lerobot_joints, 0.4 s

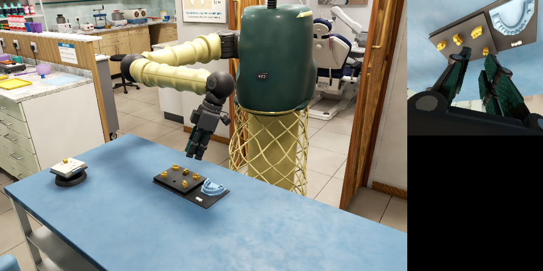R joints 87 29 93 99 69 106 126, 788 -79 130, 21 -33 -92, 85 52 1, 25. Torso joints 682. Camera 1625 325 611, -83 -37 -42, -39 92 -4
{"j1.pos": 87.0, "j2.pos": 29.0, "j3.pos": 93.1, "j4.pos": 99.3, "j5.pos": 68.9, "j6.pos": 105.8, "j7.pos": 126.1, "grip.pos": 22, "t1.pos": 681.8}

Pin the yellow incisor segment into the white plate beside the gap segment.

{"j1.pos": 83.9, "j2.pos": 34.1, "j3.pos": 98.5, "j4.pos": 95.3, "j5.pos": 86.8, "j6.pos": 92.4, "j7.pos": 142.6, "grip.pos": 22, "t1.pos": 683.0}
